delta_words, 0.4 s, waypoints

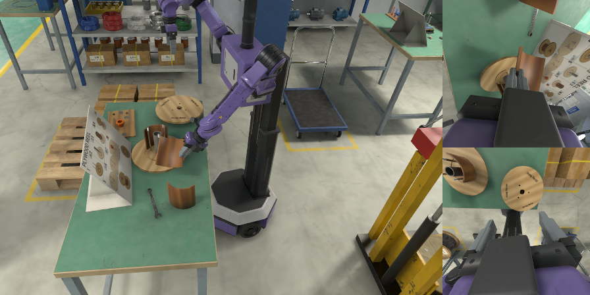R -227 684 1547, 0 100 0, -30 0 95, 94. L -135 943 1035, -58 81 6, -79 -54 -29, 5. Base. Camera 1981, 2 66 75, 100 -3 0

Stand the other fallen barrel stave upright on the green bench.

R left 1 L right 59 up 6 near 13 tipaway 31 ccw 24 tipleft 2 close 5 B500500500
